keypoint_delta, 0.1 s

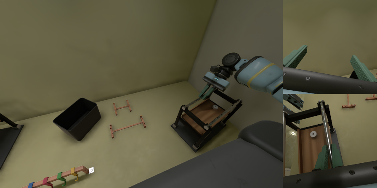R 329 428 424, -52 78 -33, -54 0 84, 11. L -488 21 86, -23 7 97, 91 37 19, 110. Base. Head -20 44. Camera 639, 0 70 72, 100 0 0

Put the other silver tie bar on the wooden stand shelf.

R500500501514502481489502519 L500500500 B500500500
